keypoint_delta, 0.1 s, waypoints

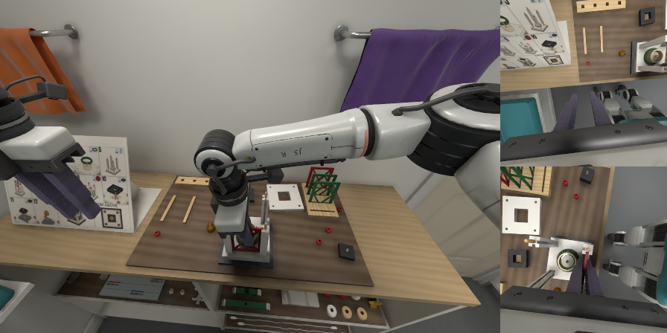R -4 416 219, 18 98 -1, -8 0 -100, 8. L -322 280 203, 0 100 0, 100 0 -2, 31. Base. Head 4 40. Camera 1377, 0 64 77, 100 0 0

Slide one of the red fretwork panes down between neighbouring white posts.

R500501499500501508500501496 L500500500501500501501500501 B500500500 E500500
